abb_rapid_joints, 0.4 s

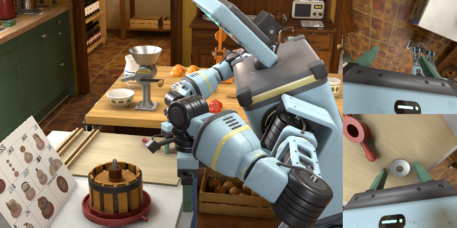R joints 87 80 -91 109 -103 67 80, 388 -450 23, 1 1 -100, -75 -66 -1, 72. L joints 134 90 -85 130 -72 110 -137, 306 411 310, -1 0 -100, 0 -100 0, 110. Torso joints 439. Base. Camera 274 1507 944, 6 -93 -37, -100 -6 0
T_ROB_R: MoveAbsJ [87.4,79.9,-90.9,108.9,-103.1,66.6,80.0], vmax, fine, tool0;
T_ROB_R: g_MoveTo 71.8;
T_ROB_L: MoveAbsJ [133.9,90.4,-85.1,130.3,-72.3,109.9,-137.0], vmax, fine, tool0;
T_ROB_L: g_MoveTo 110.0;
Set_torso [439.4];
Set_base [0.0,0.0,0.0];

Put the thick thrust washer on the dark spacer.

T_ROB_R: MoveAbsJ [87.3,79.7,-90.9,108.8,-103.3,66.5,80.2], vmax, fine, tool0;
T_ROB_R: g_MoveTo 34.3;
T_ROB_L: MoveAbsJ [133.8,90.3,-85.1,130.2,-72.4,109.8,-137.0], vmax, fine, tool0;
Set_base [0.1,-0.2,0.0];
